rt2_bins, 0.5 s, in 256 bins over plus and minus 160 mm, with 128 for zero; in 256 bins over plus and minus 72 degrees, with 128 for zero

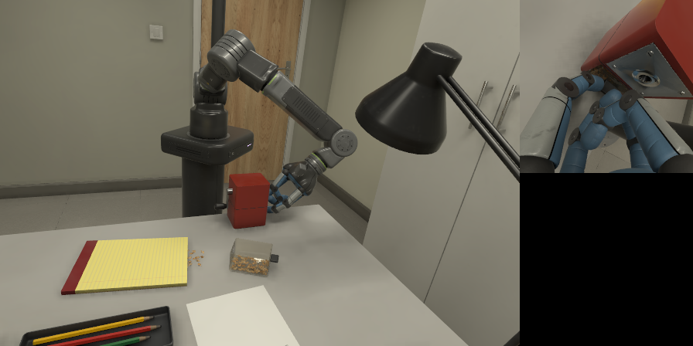R 406 -293 39, -52 -53 -67, -71 71 0, 16, tips 0 -15 147, -20 0 94, 0 17 148, 12 0 125. Camera 663 -976 427, -36 85 -38, 90 42 9

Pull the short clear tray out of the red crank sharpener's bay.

0 153 152 125 128 128 128 252 128 128 128 128 128 128 128 128 128 128 128 128
